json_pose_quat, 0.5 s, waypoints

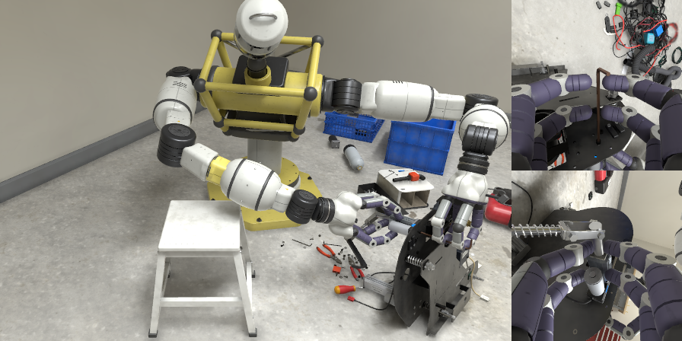R 600 533 347, -36 88 -29, -34 17 93, 12, tips 30 -15 234, 29 23 234, -29 28 234, -29 -32 234. L 745 703 376, 44 -12 -89, 71 -57 43, 15, tips 30 20 210, 29 -20 210, -29 -20 211, -29 20 211. Camera 1892 290 1221, -86 -15 -49, -18 98 2
{"right": {"position": [0.600, 0.533, 0.347], "rotation": [0.042, 0.252, -0.763, -0.593], "gripper": 0.012, "thumb": [0.030, -0.015, 0.234], "index": [0.029, 0.023, 0.234], "middle": [-0.029, 0.028, 0.234], "ring": [-0.029, -0.032, 0.234]}, "left": {"position": [0.745, 0.703, 0.376], "rotation": [0.159, 0.867, 0.438, 0.174], "gripper": 0.015, "thumb": [0.030, 0.020, 0.210], "index": [0.029, -0.020, 0.210], "middle": [-0.029, -0.020, 0.211], "ring": [-0.029, 0.020, 0.211]}}

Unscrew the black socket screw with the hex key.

{"right": {"position": [0.601, 0.532, 0.347], "rotation": [0.045, 0.257, -0.766, -0.588], "gripper": 0.000, "thumb": [0.030, 0.006, 0.225], "index": [0.029, -0.023, 0.208], "middle": [-0.030, -0.004, 0.222], "ring": [-0.030, 0.007, 0.218]}, "left": {"position": [0.748, 0.699, 0.382], "rotation": [0.425, 0.772, 0.365, 0.302], "thumb": [0.030, 0.021, 0.210], "index": [0.029, -0.021, 0.210], "middle": [-0.029, -0.020, 0.210], "ring": [-0.029, 0.021, 0.211]}}
